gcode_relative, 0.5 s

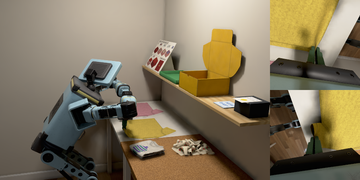R 378 -143 855, -8 0 -100, 100 0 -8, 3. L 441 106 833, -8 0 -100, -100 0 8, 5. Base. Camera -6 -1941 1636, 24 94 -25, 97 -25 1

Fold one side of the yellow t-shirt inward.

T1 G91 G1 X38.3 Y-0.3 Z30.7 A0.0 B4.6 C0.0 S5.8
T2 G91 G1 X13.1 Y0.1 Z9.6 A-0.2 B5.0 C0.1 S6.1
